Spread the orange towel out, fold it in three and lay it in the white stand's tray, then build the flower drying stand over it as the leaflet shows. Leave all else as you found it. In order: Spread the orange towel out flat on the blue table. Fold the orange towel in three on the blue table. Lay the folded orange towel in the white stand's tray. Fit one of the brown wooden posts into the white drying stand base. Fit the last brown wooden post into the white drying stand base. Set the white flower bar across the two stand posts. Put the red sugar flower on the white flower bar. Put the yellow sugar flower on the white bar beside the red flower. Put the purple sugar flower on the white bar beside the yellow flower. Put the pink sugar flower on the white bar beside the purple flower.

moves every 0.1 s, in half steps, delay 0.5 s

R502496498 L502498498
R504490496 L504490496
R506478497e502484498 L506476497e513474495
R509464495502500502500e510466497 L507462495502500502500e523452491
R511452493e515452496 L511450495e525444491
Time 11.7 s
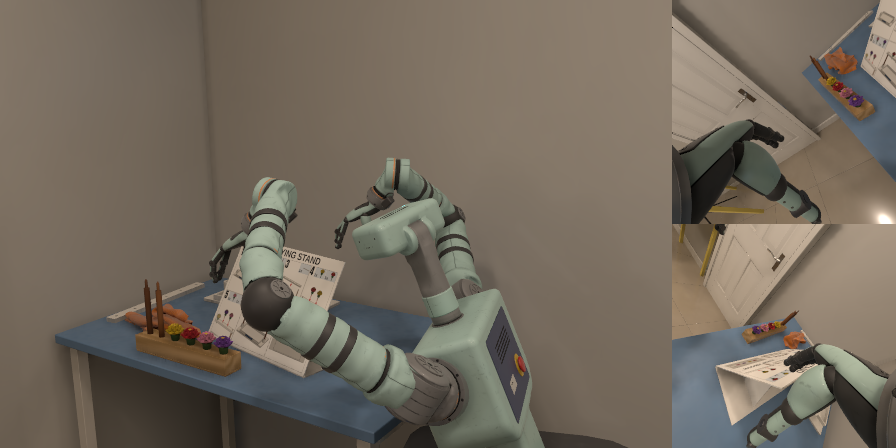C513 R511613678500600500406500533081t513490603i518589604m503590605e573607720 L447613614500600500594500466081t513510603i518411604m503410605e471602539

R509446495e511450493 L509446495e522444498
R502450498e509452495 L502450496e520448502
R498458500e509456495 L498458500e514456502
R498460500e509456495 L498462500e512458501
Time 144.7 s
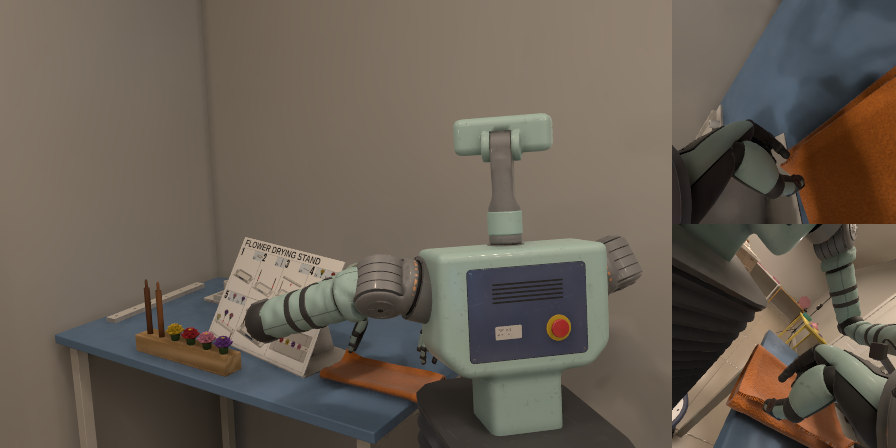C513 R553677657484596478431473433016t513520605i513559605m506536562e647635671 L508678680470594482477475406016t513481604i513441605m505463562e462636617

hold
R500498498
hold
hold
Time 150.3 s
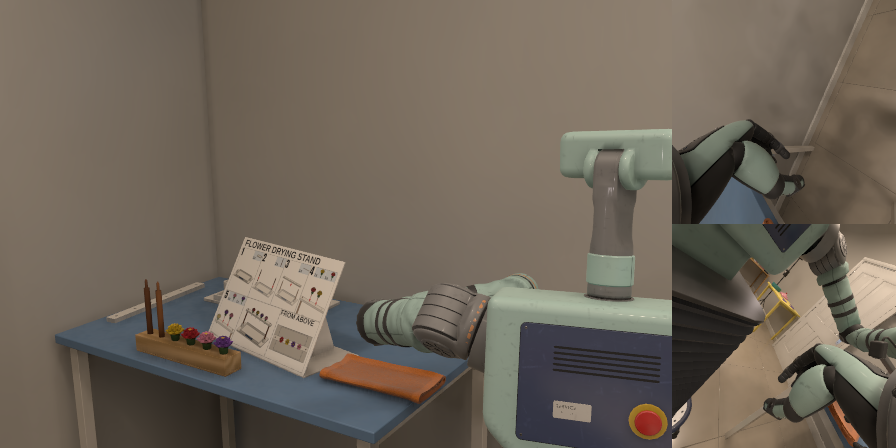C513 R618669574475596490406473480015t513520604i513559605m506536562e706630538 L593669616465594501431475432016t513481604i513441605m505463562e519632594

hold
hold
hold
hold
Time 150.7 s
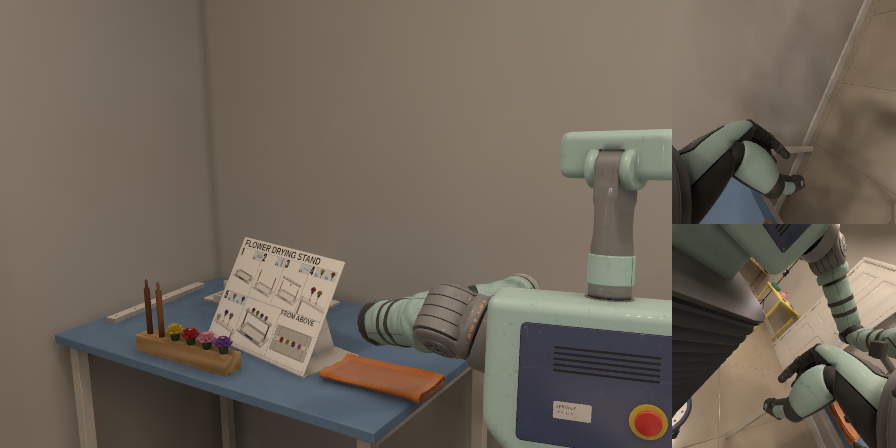C513 R618669573475596490406473480015t513520604i513559605m506536562e706630538 L593669616465594501431475432016t513481604i513441605m505463562e519632594

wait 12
L494496503504498498500t500503500i500496500
L485498508510496499500t500509500i500491500
L472498515520492498500t500511500i500489500
L463498524527488495500
L459498528531486495500
L456498529533484496500i500498500
L456500529533486496500
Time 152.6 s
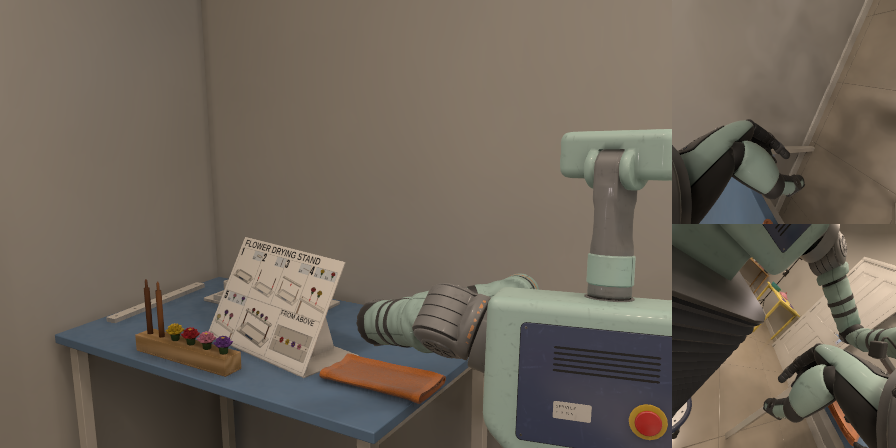C513 R619669573475596490406473480015t513520604i513559605m506536562e706630538 L592669617466594502431477431017t513482604i513440605m505463562e517632594

L457500527533486496500
L456500529533486496500
L456500529533486496500
L456500529533484496500
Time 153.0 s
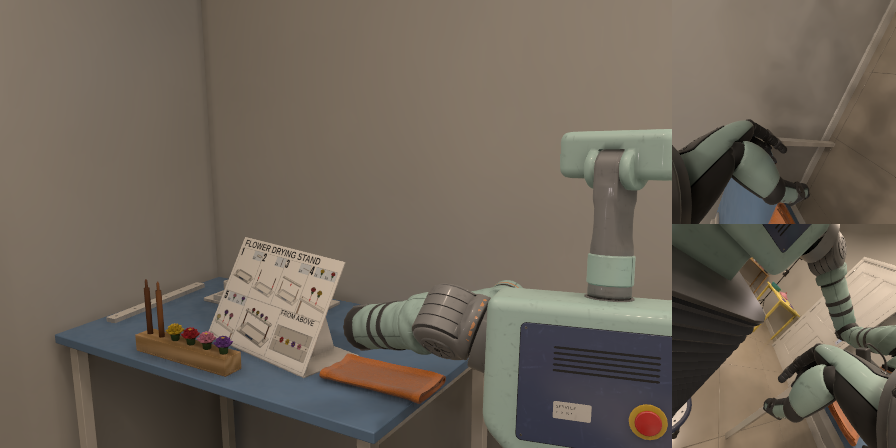C513 R618669573475596490406473480015t513520604i513559605m506536562e706630538 L584669623468593519438494422032t513491604i513430605m505463562e509633589

L456500529535484496500
L458502530535484496500
L463502526531484495500
L472506519527480497500
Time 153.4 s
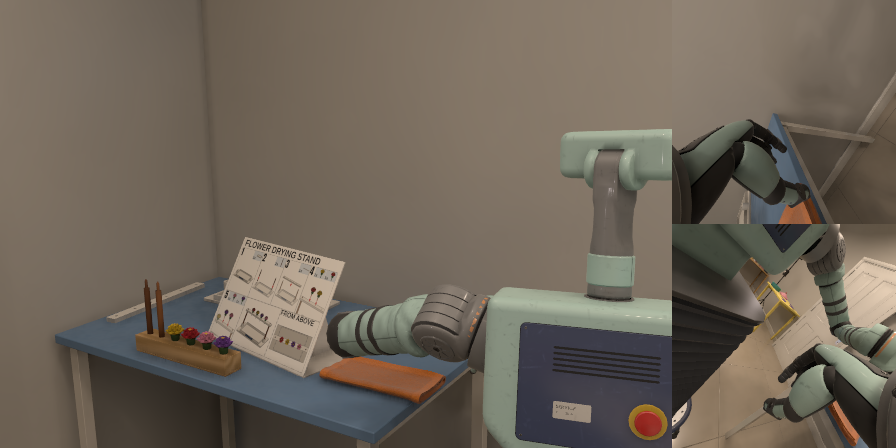C513 R618669573475596490406473480015t513520604i513559605m506536562e706630538 L575669631468587537447516417033t513492604i513429605m505463562e501635583

L485510510524476499500
L496512504522472500500
L502514498518470502500e551560496
L504514496516468502500e557558494
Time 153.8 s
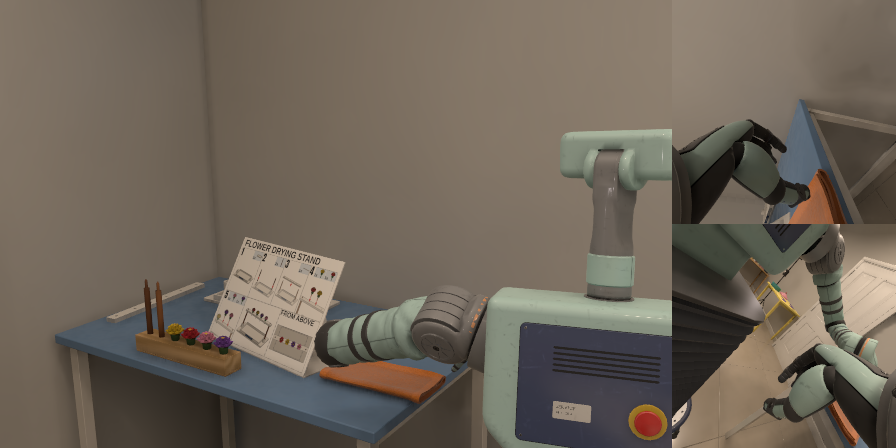C513 R618669573475596490406473480015t513520604i513559605m506536562e706630538 L565670639466577554459539418033t513492604i513429605m505463562e497638578

L504514496516468502500e559558491
L504516496516468502500e562554487
L504516496516468500500e562548487
L504514496516468500500
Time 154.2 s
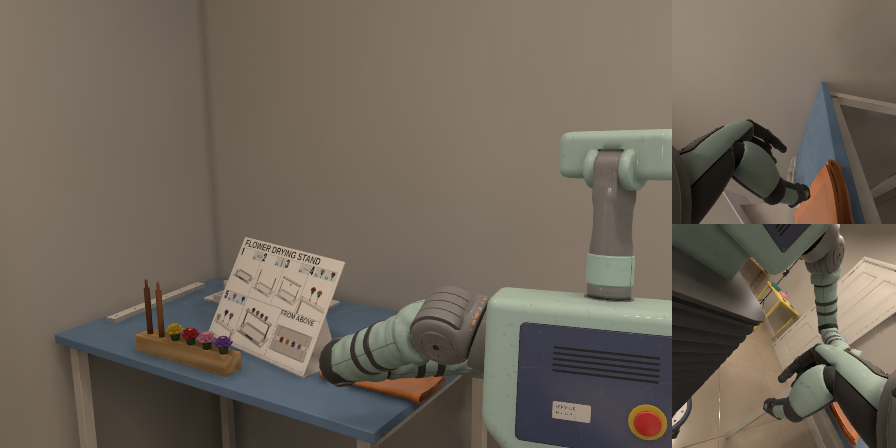C513 R618669573475596490406474480015t513520604i513559605m506536562e706630538 L561673641456568559475554419033t513492604i513429605m505463562e504650576

L502514496516468502500
L502514498516468502500
L502516498516468500500
L504516498516468500500
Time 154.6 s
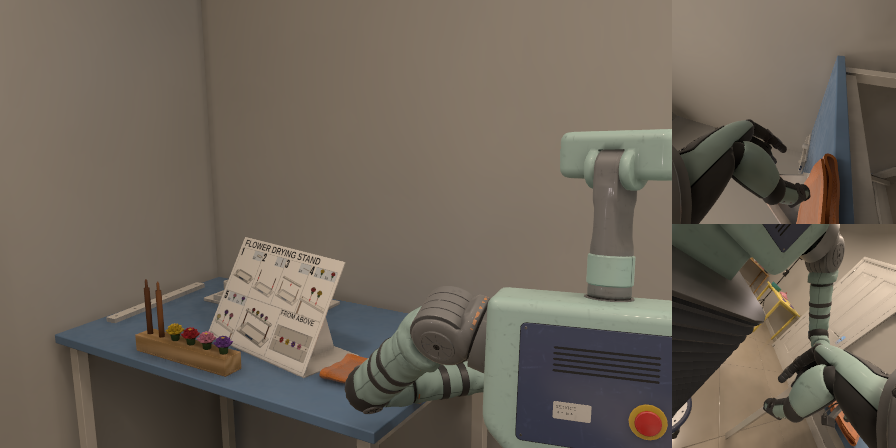C513 R618669573475596490406474480015t513520604i513559605m506536562e706630538 L562676641441561553495563422033t513492604i513429605m505463562e517662573

L504514498516470502500
L502514498516470502500
L502514498516468500500
L502514498516468500500
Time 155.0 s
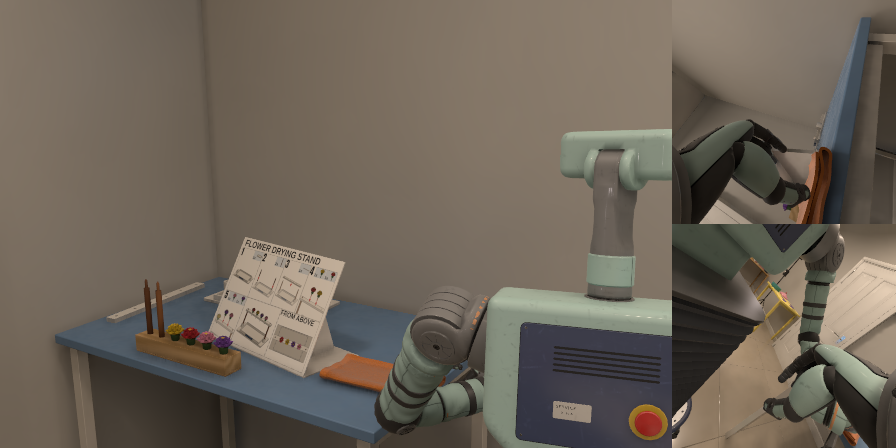C513 R619669573475596490406473480015t513520604i513559605m506536562e706630538 L562680641429555544513572432033t513492604i513429605m505463562e532670569

L502514498516470500500
L500514500516470500500
L500512500514472500500
L500508498510480501500
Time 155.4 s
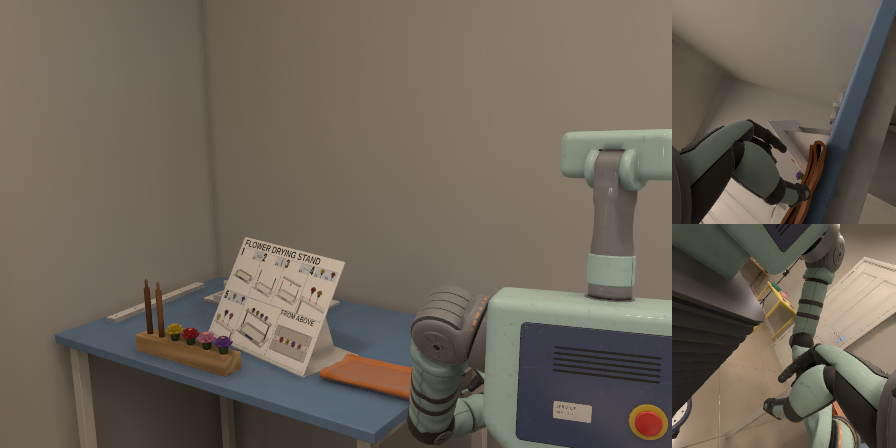C513 R619669573475596490406473480015t513520604i513559605m506536562e706630538 L562684641419549531528580446033t513492604i513429605m505463562e548672567

L500504496506488501500
hold
hold
hold
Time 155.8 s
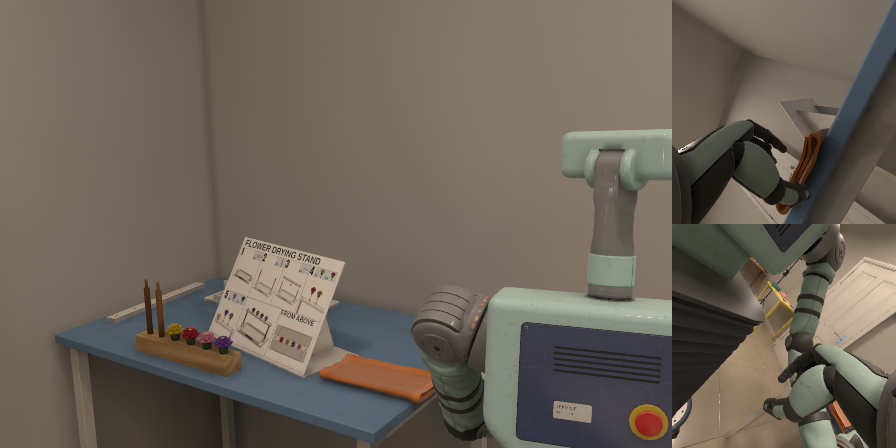C513 R619669573475596490406473480015t513520604i513559605m506536562e706630538 L562688640413546517539585465033t513492604i513429605m505463562e565667569

hold
hold
hold
hold
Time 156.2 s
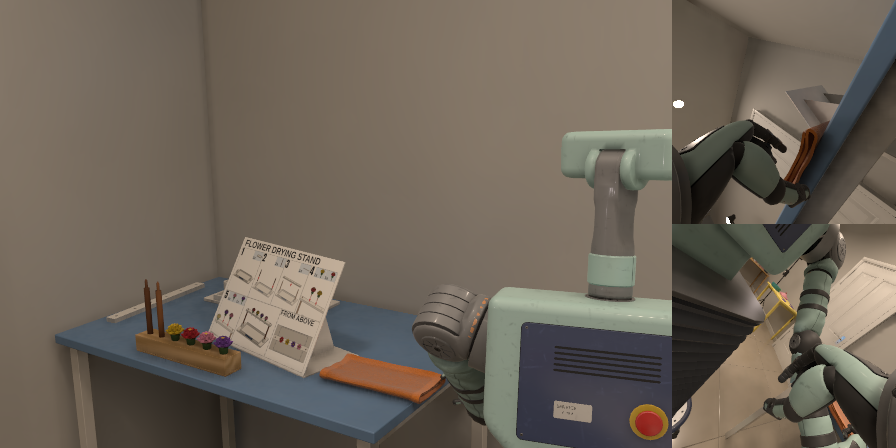C513 R619669573475596490406473480015t513520604i513559605m506536562e706630538 L563689640412545511541587472033t513492604i513429605m505463562e569664571

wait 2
L486496498
L474496501500498498500
L462496500
L456494499
L456494499
L462494500
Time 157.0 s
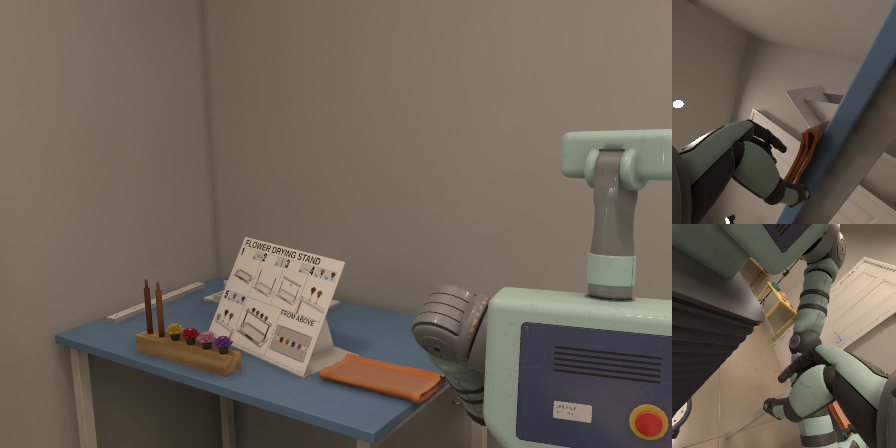C513 R619669573475596490406473480015t513520604i513559605m506536562e706630538 L562689640412546511541587471033t513492604i513429605m505463562e568665570

L472492501
L480490502
L488486501
L494482499
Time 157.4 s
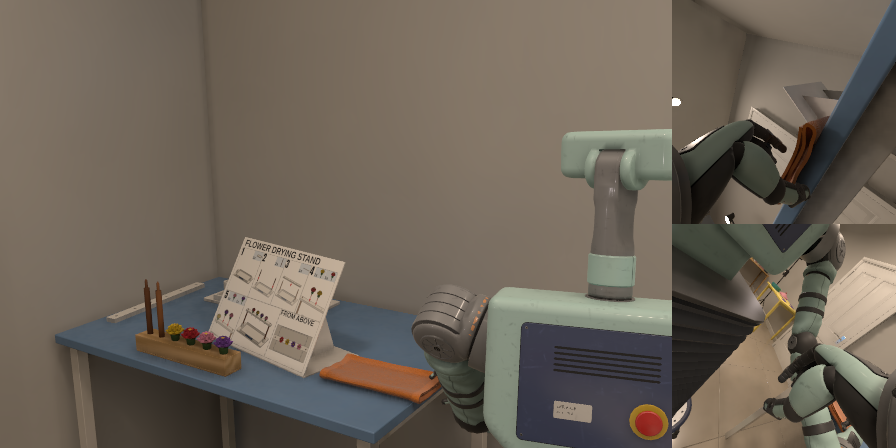C513 R619669573475596490406473480015t513520604i513559605m506536562e706630538 L554689641412546511542586472033t513492604i513429605m505463562e560669569

L496480500
L494480501
L491482505
L487486507
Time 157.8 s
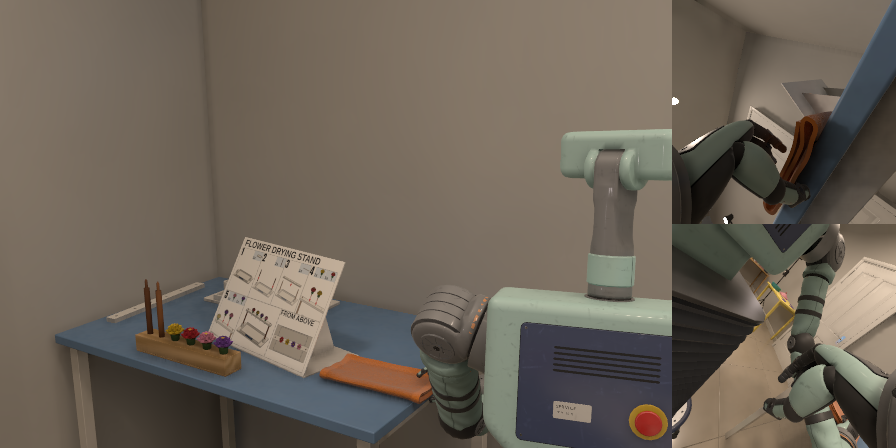C513 R619669573475596490406473480015t513520604i513559605m506536562e706630538 L548688641412546511542586472033t513492604i513429605m505463562e556670569

L485492506
L483496508
L481498508
L479500508t503494501
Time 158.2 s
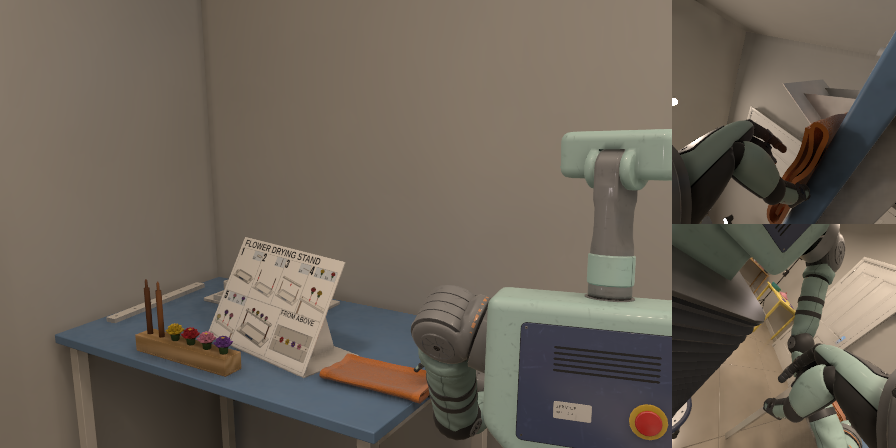C513 R619669573475596490406473480015t513520604i513559605m506536562e706630538 L547684642412546511542586472033t513492604i513429605m505463562e554670569

L479500506502500502500t505492501
Lt506490501
Lt507487501
Lt508485501
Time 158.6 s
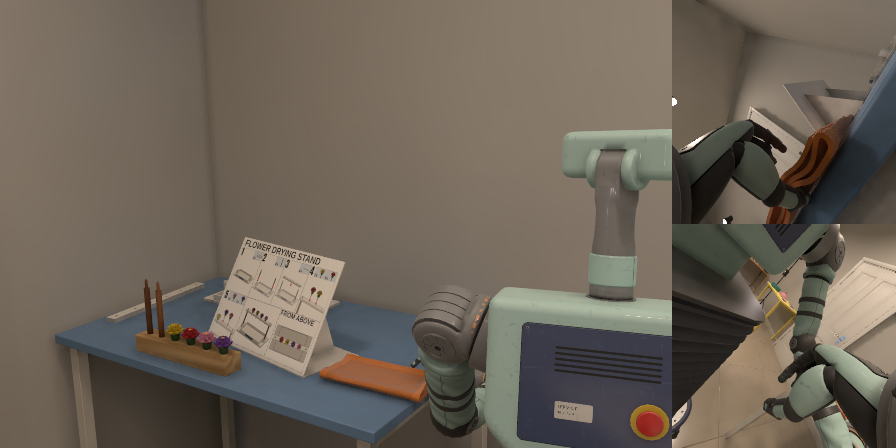C513 R619669573475596490406473480015t513520604i513559605m506536562e706630538 L546683644412547511542586471038t510497604i513429605m505463562e552669570

Lt509483501
Lt510482500
Lt510480500
Lt511479500
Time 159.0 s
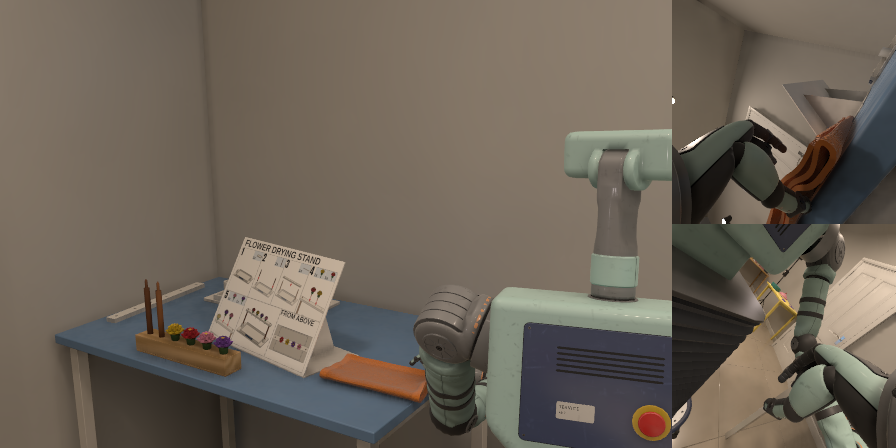C513 R619669573475596490406473480015t513520604i513559605m506536562e706630538 L545682644413548511543586471041t508500604i513429605m505463562e552669571

L484504502t511477499
L490504497t512476499
L499502492t512475499
L501494492t512476498
L499488494t510478498
L494486499t508479497
L492490503t496506501
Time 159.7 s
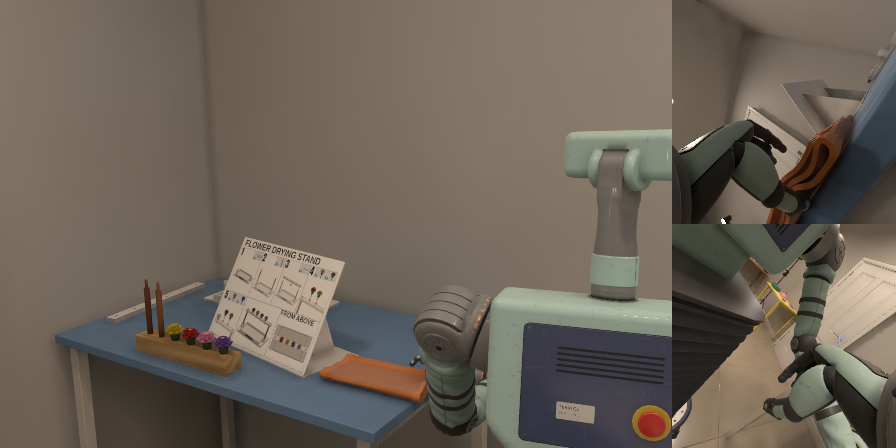C513 R619669573475596490406473480015t513520604i513559605m506536562e706630538 L546683644413548510544585471038t510497604i513429605m505463562e552669570

L489494505t493515502
L489498505t492505502i500503500
L489498505t495498500i500505500
L492498503t498495500
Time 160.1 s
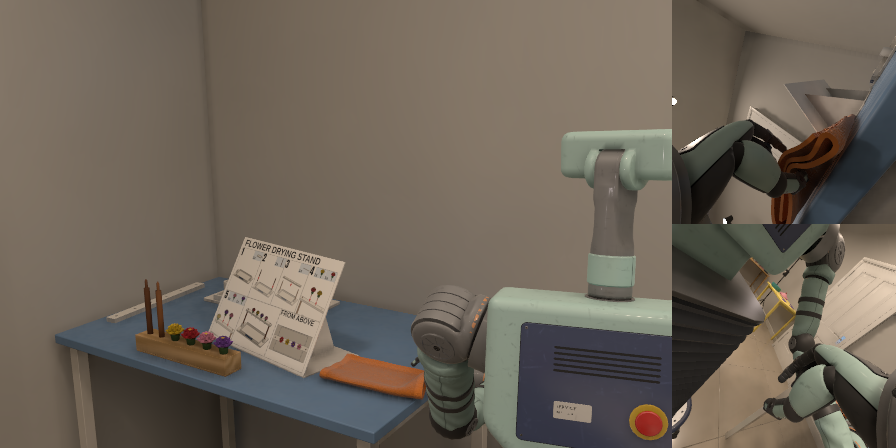C513 R618669573475596490406473480015t513520604i513559605m506536562e706630538 L545681643412547511542586472016t521475603i513429605m505463562e552670569

L496500500t499495500i500505500
Lt500496500i500505500
L500500496t500496500i500505500
L502502496t500496500i500505500
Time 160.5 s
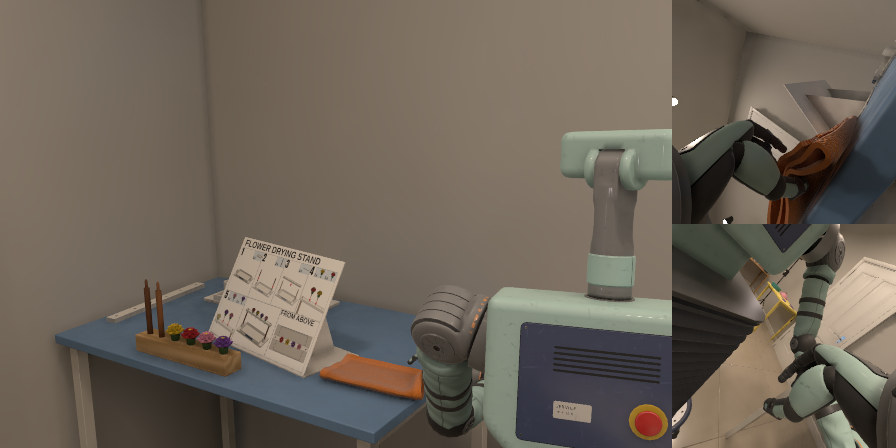C513 R619669573475596490406473480015t513520604i513559605m506536562e706630538 L543681644412546511542587472023t513483605i513432605m505463562e551669571

Lt500496500i500505500
L500500498t500496500i500505500
L500500496t500496500i500505500
L502500496t500496500i500505500
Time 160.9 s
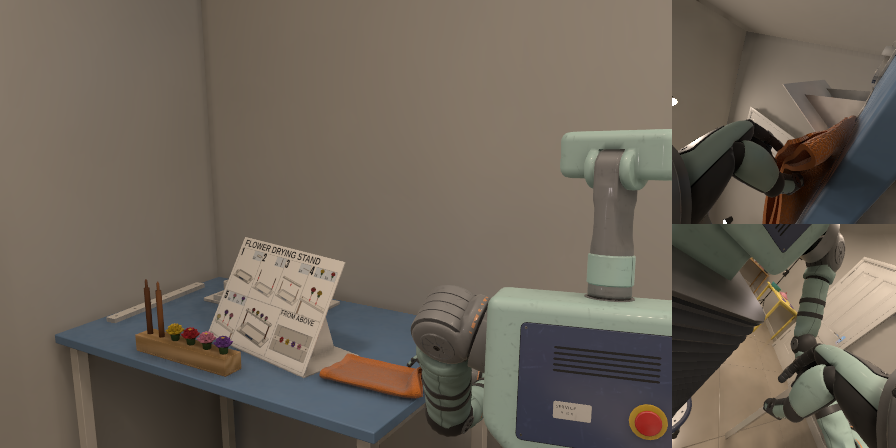C513 R619669573475596490406473480015t513520604i513559605m506536562e706630538 L543682644412546511542587472015t513478605i513437605m505463562e551669570

Lt500495500i500506500
Lt499495500i500506500
Lt499495500i500506500
Lt500494500i501506500
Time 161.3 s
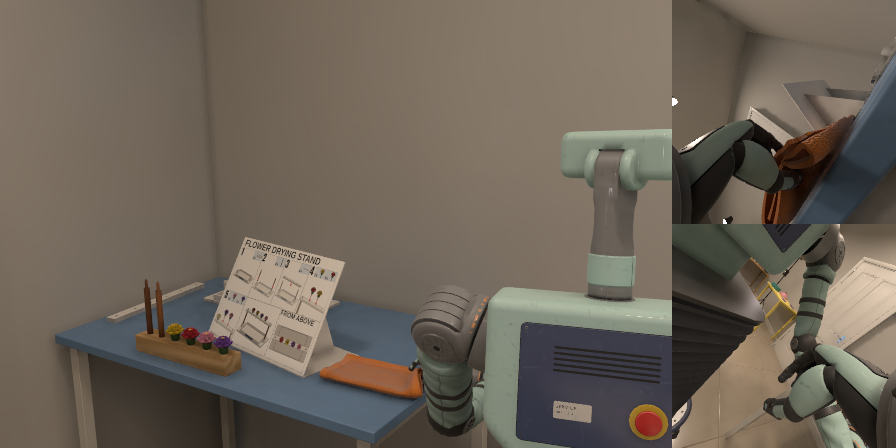C513 R619669573475596490406473480015t513520604i513559605m506536562e706630538 L543683644412546511542586472008t513474605i513443606m505463562e552669570

Lt500493499i501507499
Lt500492499i501508499
Li501507499
Lt501488496i502511496m500500499
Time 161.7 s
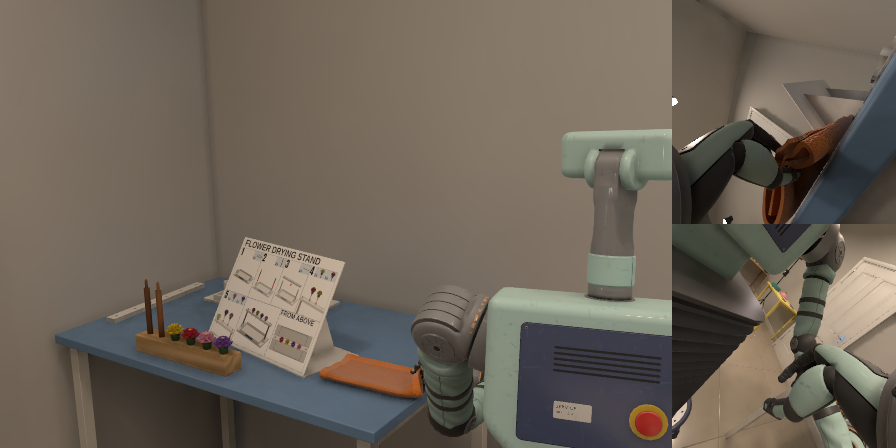C513 R619669573475596490406473480015t513520604i513559605m506536562e706630538 L544683644412546511542586472001t513470605i513448606m505463562e552669570

Lt502480493i503519493m500500497
Lt502475490i504523490
Lm500500497
Li504522491m500500497
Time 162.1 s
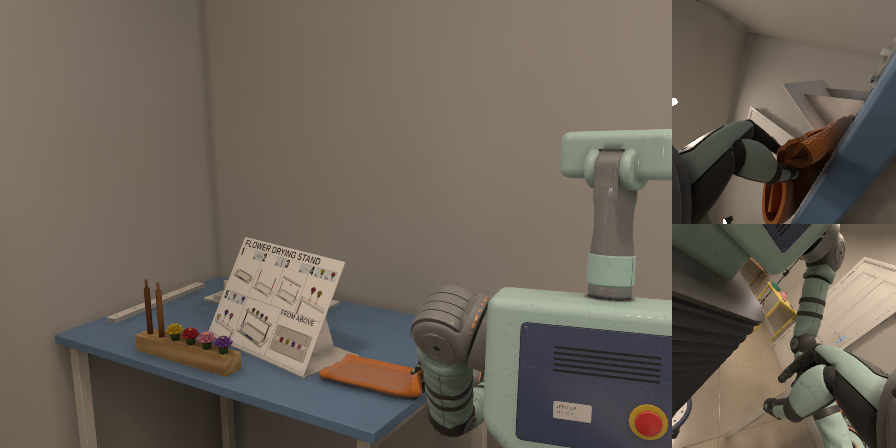C513 R619669573475596490406473480015t513520604i513559605m506536562e706630538 L544683644412546511542586472000t512469606i513450607m505463562e552669570

hold
Lm500500497
L498496498
L498486500498502498500m500500498
L498474502495502493500m500500498
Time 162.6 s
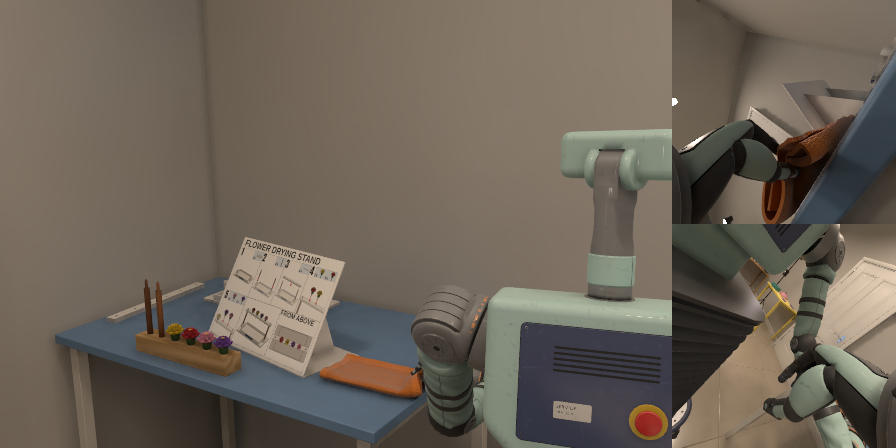C513 R619669573475596490406473480015t513520604i513559605m506536562e706630538 L544683644412546511542586472000t513467606i513451606m505463559e552669570

L496456504489504489500m500500498
L493440505485508486500m500500498
L493430507484510484500m500499498
L493424509484508484500
L490418513482508482500e478476532
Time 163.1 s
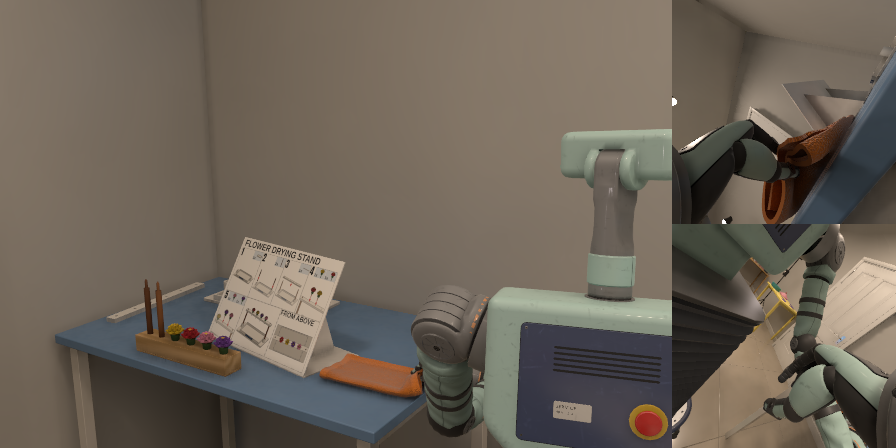C513 R619669573475596490406473480015t513520604i513559605m506536562e706630538 L544681645413547511543586471000t513468606i514451607m505463556e550670570

L488412517480510480500e482468538
L486406521478512477500
L483402522478512477500
L481400524478512477500
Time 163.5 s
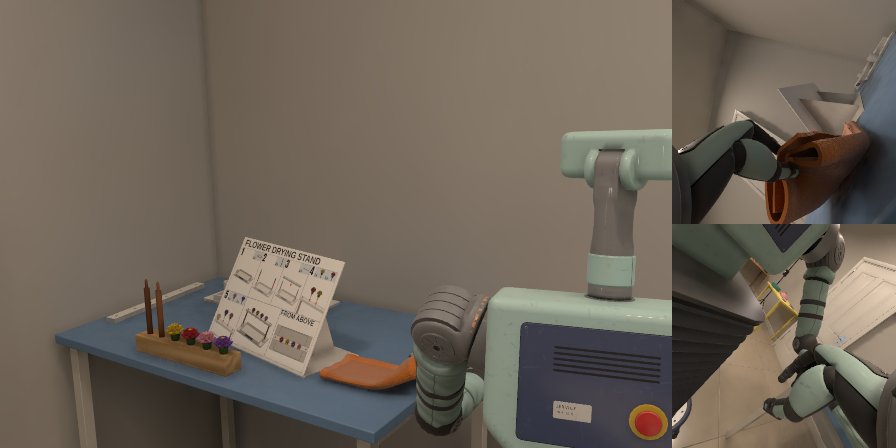C513 R619669573475596490406473480015t513520604i513559605m506536562e706630538 L543669646419558510550576459000t513468606i514452606m505463553e544668573

L483400524477512475500
L483400524477512475500e535434550
L483402526478514477500e535426548
L488418533482518482500
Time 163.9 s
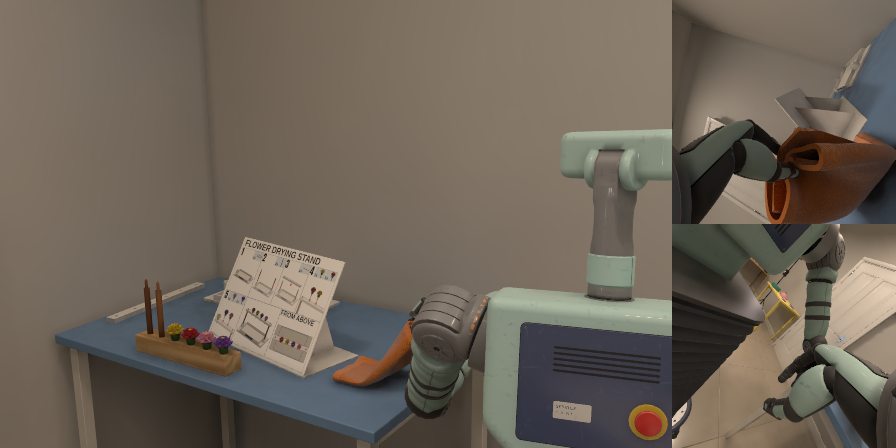C513 R619669573475596490406473480015t513520604i513559605m506536562e706630538 L540650651431572506557559443000t513468606i514452606m505462553e542660582

L493436542485522486500
L498460554491526493500
L505482565498530498500
L510494572500536500500
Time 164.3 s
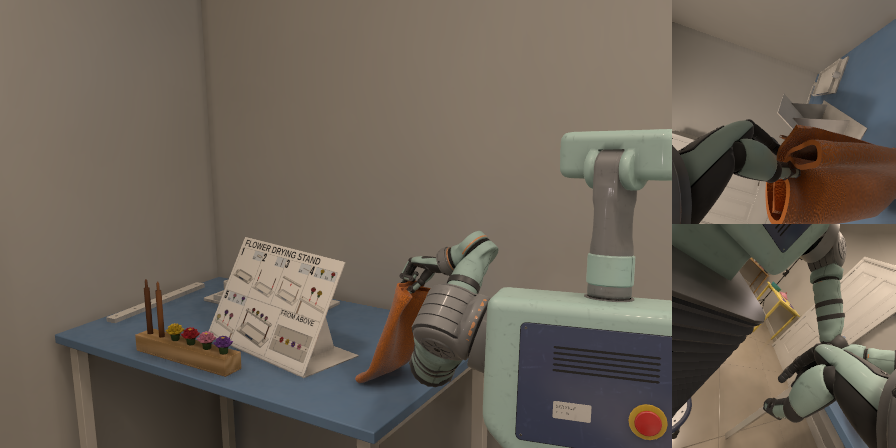C513 R619669573475596490406473480015t513520604i513559605m506536562e706630538 L536629656446584498560537429000t514468606i514452606m505462553e548646593

L510498572502536502500
L510498572502536500500
L510498572502538500500
L510498570502536500500
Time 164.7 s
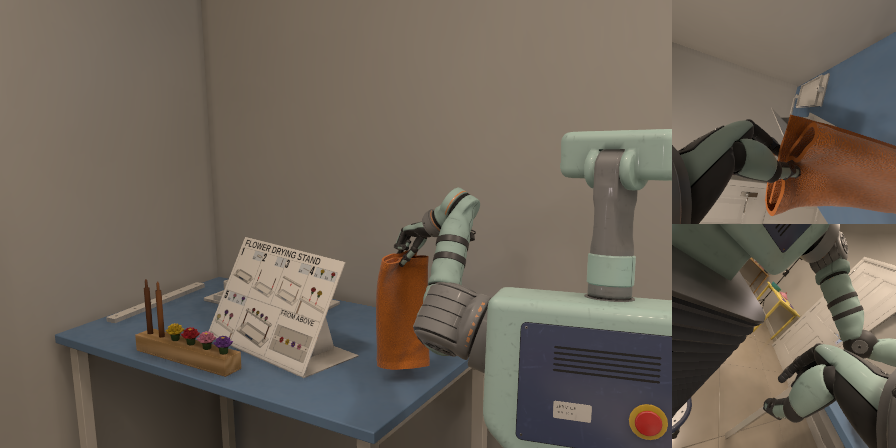C513 R619669573475596490406473480015t513520604i513559605m506536562e706630538 L536617668453588498549524416000t514468606i514452606m505462553e546632599

L509500563502532500500
L507500547502524500500
L505500529502516500500
L501498512502508500500
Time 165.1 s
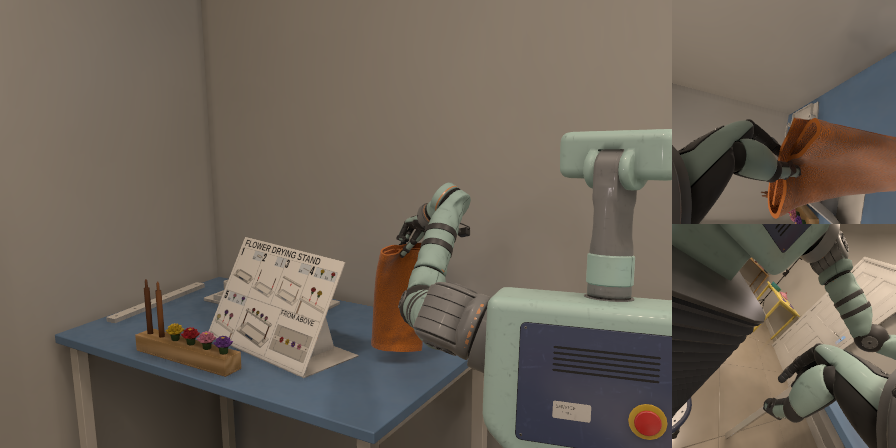C513 R618669573475596490406473480015t513520604i513559605m506536562e706630538 L538617685453588510524523406000t515468606i514452606m505462553e539622602

hold
L500498496502502500500
hold
hold
